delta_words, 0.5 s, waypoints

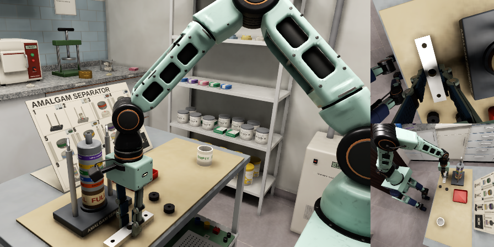R -117 467 571, -1 100 0, -83 0 55, 29. Base. Camera 502, 1 33 94, 100 -4 0

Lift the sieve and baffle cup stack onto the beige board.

R down 1 tipaway 0 open 18 B500500500
